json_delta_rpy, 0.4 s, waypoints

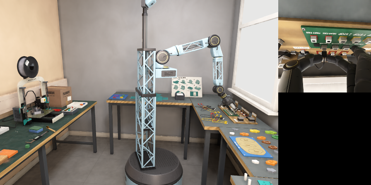R 780 -180 62, 65 -16 -74, 29 96 5, 9, tips 0 -18 159, 30 92 177, 0 14 161, -30 92 177. Base. Camera -506 -1774 635, 19 96 -21, 98 -19 0

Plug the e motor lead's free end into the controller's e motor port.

{"arm": {"position": {"x": -1.7, "y": 0.3, "z": -5.7}, "rotation": {"roll": -0.6, "pitch": -0.7, "yaw": -1.8}, "grip": 0.00, "thumb": {"thumb_x": 0.0, "thumb_y": 10.1, "thumb_z": -6.1}, "index": {"index_x": 0.0, "index_y": 2.0, "index_z": 0.0}, "middle": {"middle_x": 0.0, "middle_y": -15.9, "middle_z": -9.1}, "ring": {"ring_x": 0.0, "ring_y": 2.0, "ring_z": -1.0}}}
